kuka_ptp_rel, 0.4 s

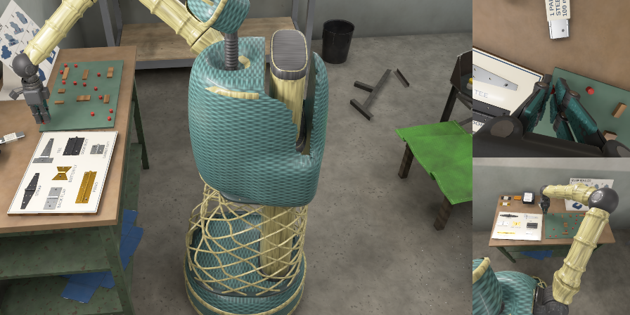R joints 130 19 36 96 -48 -56 35, 785 -100 70, 0 0 -100, 17 -99 0, 8. Torso joints 501. Base. Camera -41 1354 1208, 4 -74 -67, -100 -5 0

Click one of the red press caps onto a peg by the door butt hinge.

PTP_REL {A1 2.19, A2 0.73, A3 3.40, A4 8.54, A5 -3.41, A6 0.90, A7 -7.86}
GRIP(4.4)
